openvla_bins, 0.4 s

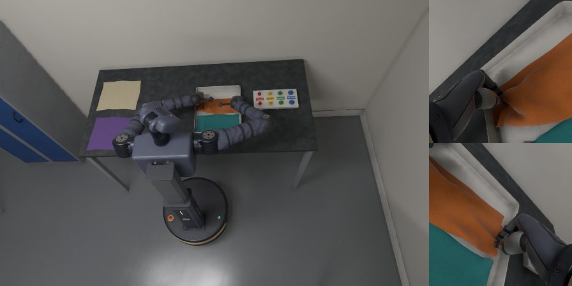R 153 -249 2045, 18 45 87, 2 -89 45, 0, tips 15 37 125, 17 52 126, 7 43 68, -10 40 60, -21 40 54. L -86 -282 2090, 10 46 89, -2 89 -46, 0, tips 10 -41 125, 16 -52 126, 6 -45 63, -10 -43 56, -22 -42 51. Base. Camera 1734, -9 -46 -88

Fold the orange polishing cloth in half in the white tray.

128 126 124 128 128 128 0 128 128 128 128 128 128 128 128 126 128 129 126 128 129 126 128 126 124 128 128 128 0 128 128 128 128 128 128 128 128 128 128 128 128 128 128 128 128 128 128
